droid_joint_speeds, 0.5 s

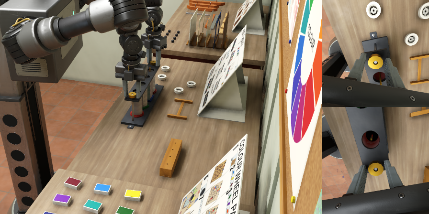R joints 115 11 -115 128 -60 8 -59, 388 -100 135, 0 0 -100, 99 -12 0, 38. L joints 114 28 -118 125 -65 8 59, 438 200 135, 0 0 -100, 83 -56 0, 38. Torso joints 718. Base. Camera 600 -1370 860, -7 85 -52, 100 9 2

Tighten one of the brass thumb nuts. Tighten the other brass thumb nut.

[0.03, 0.00, -0.04, 0.01, 0.05, -0.02, -2.20, 0.66, -0.05, 0.03, 0.07, 0.00, -0.06, -0.01, 2.20, 0.65, 0.001, 0.000, 0.000, 0.000]
